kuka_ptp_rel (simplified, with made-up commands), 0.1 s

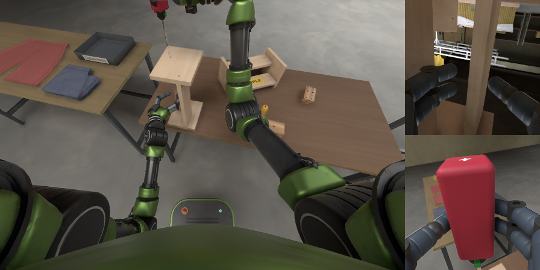R joints -14 58 95 78 -91 69, 670 129 542, 59 79 -15, 80 -60 0, 35, tips 0 -26 145, 12 26 146, -12 26 146. L joints -6 -9 121 -41 -28 -52, 620 146 169, 88 -47 0, 47 88 0, 34, tips 0 26 145, 12 -25 147, -12 -24 146. Torso joints 512. Base. Head 0 60. Camera 101 1 700, 49 0 -87, 0 -100 0

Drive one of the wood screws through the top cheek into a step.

R: PTP_REL {A1 0.03, A2 0.00, A3 -0.06, A4 0.02, A5 0.00, A6 -0.07}
R: GRIP(20.1)
L: PTP_REL {A1 -0.03, A2 0.18, A3 -0.16, A4 -0.02, A5 -0.03, A6 0.01}
L: GRIP(34.0)
